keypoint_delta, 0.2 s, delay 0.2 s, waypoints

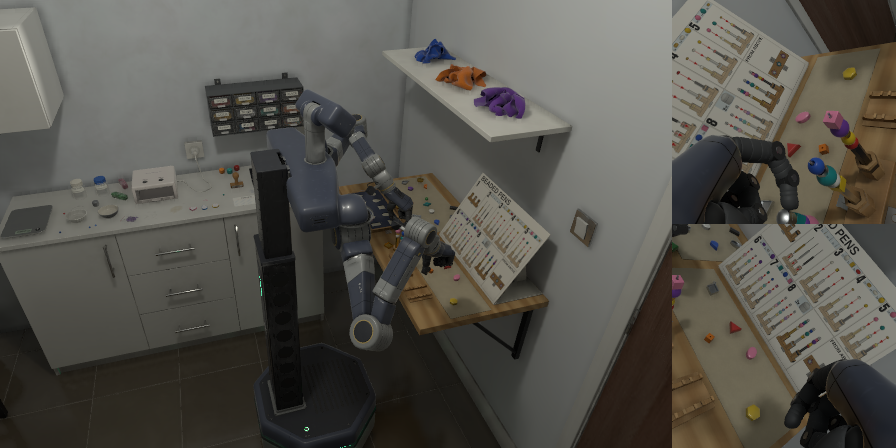R 294 996 1196, 0 100 0, 70 0 72, 13, tips 17 27 106, 18 66 108, 6 43 74, -10 40 66, -21 39 59. L 229 1047 1513, 0 100 0, -91 0 40, 0, tips 8 -36 106, 28 -56 108, 7 -44 73, -10 -40 65, -21 -41 59. Base. Camera 2062, 0 57 82, 100 0 0

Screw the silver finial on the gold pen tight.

R500500501500499499500500499i500500500m500500500r500500500l500500500 L500500500496500503506500498t510504500i491495500m500500499r500500499l500500500 B500500500
